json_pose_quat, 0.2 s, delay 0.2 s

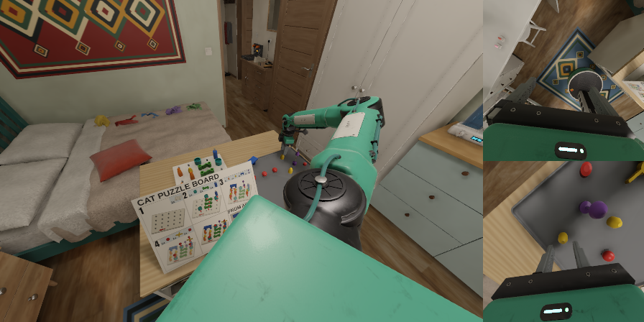R 325 -840 70, 1 0 -100, -62 79 -1, 38. L 519 459 447, 0 0 -100, 0 -100 0, 110. Base. Head -55 43. Camera 101 -69 695, 42 -60 -68, -82 -57 0
{"right": {"position": [0.325, -0.840, 0.070], "rotation": [0.006, -0.326, 0.945, -0.003], "gripper": 0.038}, "left": {"position": [0.519, 0.459, 0.447], "rotation": [0.000, 1.000, 0.000, -0.001], "gripper": 0.110}, "base": [0.000, 0.000, 0.000], "head": [-0.961, 0.751]}

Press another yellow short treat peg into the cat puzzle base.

{"right": {"position": [0.325, -0.841, 0.053], "rotation": [0.004, -0.264, 0.965, -0.003]}, "left": {"rotation": [0.001, 1.000, 0.000, -0.001]}}
